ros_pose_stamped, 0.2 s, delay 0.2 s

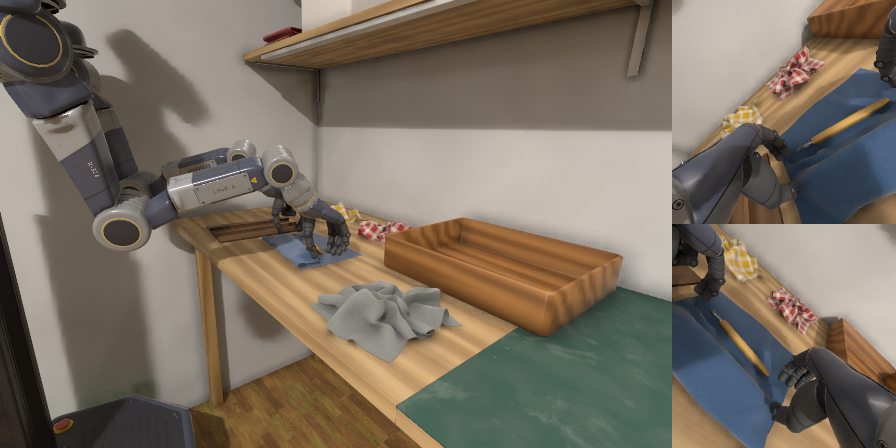R 560 -177 787, 2 0 -100, 97 23 2, 30, tips 15 25 124, 21 71 125, 4 70 125, -12 73 122, -27 75 109. L 556 33 788, 2 -1 -100, -100 -4 -2, 36, tips 15 -21 124, 24 -72 125, 6 -73 125, -10 -40 66, -21 -39 60. Base. Camera 226 -893 1070, 44 86 -27, 89 -46 1
right_pose: {position: {x: 0.5599, y: -0.1769, z: 0.7873}, orientation: {x: 0.620, y: 0.785, z: 0.008, w: 0.006}}
right_gripper: {position: 0.0304}
right_thumb: {thumb_x: 0.0154, thumb_y: 0.0252, thumb_z: 0.1235}
right_index: {index_x: 0.0211, index_y: 0.0708, index_z: 0.1251}
right_middle: {middle_x: 0.0037, middle_y: 0.0703, middle_z: 0.1248}
right_ring: {ring_x: -0.0125, ring_y: 0.0731, ring_z: 0.1217}
right_little: {little_x: -0.0275, little_y: 0.0748, little_z: 0.1090}
left_pose: {position: {x: 0.5557, y: 0.0333, z: 0.7883}, orientation: {x: -0.723, y: 0.691, z: -0.009, w: 0.004}}
left_gripper: {position: 0.0360}
left_thumb: {thumb_x: 0.0152, thumb_y: -0.0214, thumb_z: 0.1244}
left_index: {index_x: 0.0237, index_y: -0.0722, index_z: 0.1252}
left_middle: {middle_x: 0.0064, middle_y: -0.0726, middle_z: 0.1248}
left_ring: {ring_x: -0.0098, ring_y: -0.0399, ring_z: 0.0662}
left_little: {little_x: -0.0209, little_y: -0.0394, little_z: 0.0598}
base: {forward: 0.0000, left: 0.0000, turn_left: 0.000}

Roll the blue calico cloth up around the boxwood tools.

right_pose: {position: {x: 0.5600, y: -0.1766, z: 0.7761}, orientation: {x: 0.619, y: 0.785, z: 0.008, w: 0.006}}
right_gripper: {position: 0.0359}
right_thumb: {thumb_x: 0.0154, thumb_y: 0.0210, thumb_z: 0.1246}
right_index: {index_x: 0.0211, index_y: 0.0721, index_z: 0.1258}
right_middle: {middle_x: 0.0037, middle_y: 0.0714, middle_z: 0.1251}
right_ring: {ring_x: -0.0125, ring_y: 0.0734, ring_z: 0.1217}
right_little: {little_x: -0.0275, little_y: 0.0747, little_z: 0.1090}
left_pose: {position: {x: 0.5555, y: 0.0323, z: 0.7767}, orientation: {x: -0.723, y: 0.691, z: -0.009, w: 0.003}}
left_gripper: {position: 0.0362}
left_thumb: {thumb_x: 0.0155, thumb_y: -0.0213, thumb_z: 0.1237}
left_index: {index_x: 0.0237, index_y: -0.0725, index_z: 0.1252}
left_middle: {middle_x: 0.0063, middle_y: -0.0728, middle_z: 0.1248}
left_ring: {ring_x: -0.0099, ring_y: -0.0399, ring_z: 0.0662}
left_little: {little_x: -0.0206, little_y: -0.0394, little_z: 0.0600}
